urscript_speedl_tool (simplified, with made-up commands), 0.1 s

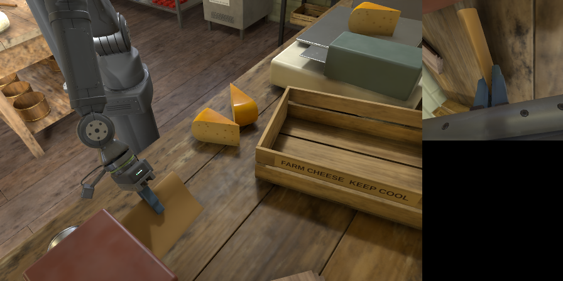R -174 579 378, 47 81 -36, -64 59 49, 2. Camera 1418, -6 70 71, 100 8 0

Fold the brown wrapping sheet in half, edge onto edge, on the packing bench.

speedl(in_tool([0.000, 0.100, 0.053, 0.00, 0.00, 0.00]), a=5)
rq_move(250)
